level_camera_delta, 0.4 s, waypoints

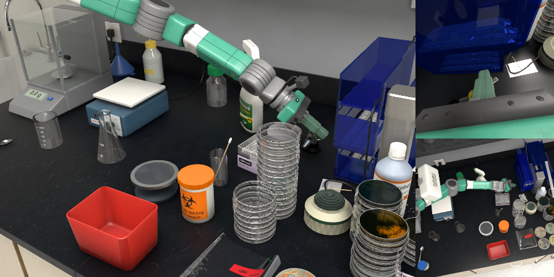R 271 577 1012, 73 60 -32, -40 0 -91, 0. Camera 675, -2 50 87, 100 5 0

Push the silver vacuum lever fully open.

R495501498500500501501
